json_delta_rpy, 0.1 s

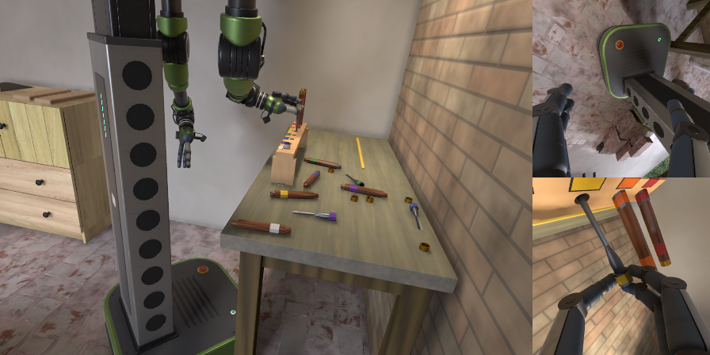R 486 27 969, 100 -2 -7, 5 93 36, 7, tips 0 -13 145, 12 17 147, -12 6 144. L 139 287 688, -20 -33 -92, -16 -92 36, 126, tips 0 75 145, 12 -74 147, -12 -74 147. Base. Camera -302 -886 1181, 54 74 -39, 82 -56 8

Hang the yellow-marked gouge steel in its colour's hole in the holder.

{"right": {"position": {"x": -0.1, "y": 0.2, "z": -14.5}, "grip": 0.00}}
